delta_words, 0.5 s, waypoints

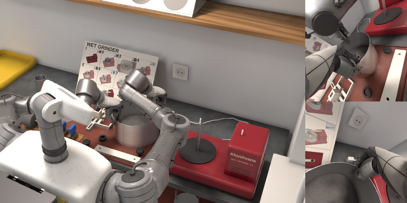R 21 1090 1441, 0 100 0, 85 0 52, 0, tips 18 46 133, 25 57 135, 6 57 134, -11 44 65. L -162 1089 1332, 0 100 0, -86 0 -51, 0, tips 18 -45 134, 31 -57 135, 5 -58 134, -11 -44 67. Base. Camera 1197, 0 59 81, 100 -1 0

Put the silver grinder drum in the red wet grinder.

R up 13 away 1 tipaway 0t505537478i495481490m499482489r500501496 L up 13 tipaway 0 open 1t505461477i489520490m501517490r500499494 B500500500
